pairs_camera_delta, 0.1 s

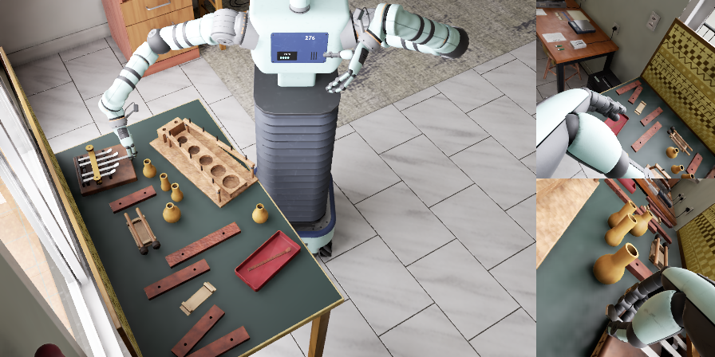R -498 -90 1982, 2 64 76, 38 70 -60, 6, tips 13 29 104, 18 48 106, 4 48 106. L 161 -286 1444, -85 19 49, -7 -96 25, 81, tips 13 10 103, 18 -89 104, 3 -89 105. Base. Camera 1535, -1 -62 -78

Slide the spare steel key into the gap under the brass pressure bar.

R: position x=-8 y=+3 z=-3 rotation rx=+0.5 ry=+0.1 rz=+0.5 grip=-6 thumb thumb_x=+1 thumb_y=+10 thumb_z=-3 index index_x=-1 index_y=-5 index_z=-2 middle middle_x=+0 middle_y=-4 middle_z=-2
